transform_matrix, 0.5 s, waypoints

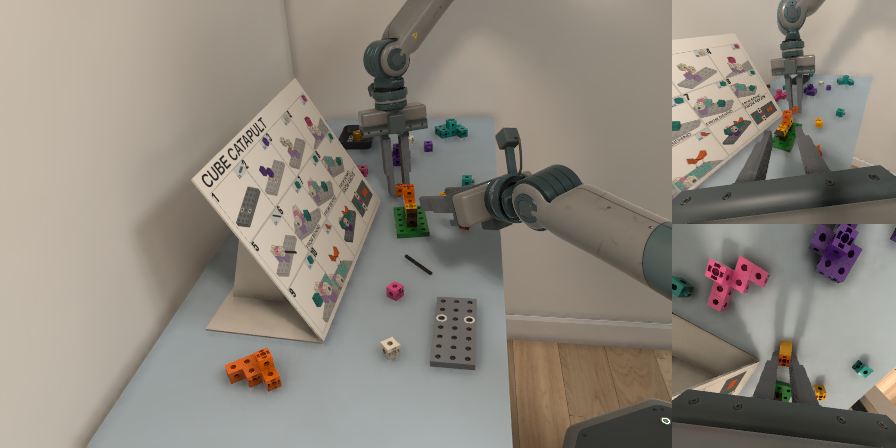R 394 -537 21, 2 19 -98, -99 12 1, 19. L 398 -332 97, 18 -89 -41, -98 -19 0, 42. Base. Camera 763 465 584, -19 -84 -51, -96 28 -10
right matrix: -0.123 -0.992 0.016 0.394 -0.974 0.123 0.188 -0.537 -0.188 0.007 -0.982 0.021; gripper: 0.019
left matrix: 0.079 -0.981 0.177 0.398 -0.402 -0.194 -0.895 -0.332 0.912 -0.001 -0.410 0.097; gripper: 0.042
base: 0.000 0.000 0.000

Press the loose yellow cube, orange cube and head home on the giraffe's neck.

right matrix: -0.097 -0.995 0.014 0.379 -0.984 0.098 0.149 -0.523 -0.150 0.000 -0.989 0.061; gripper: 0.000
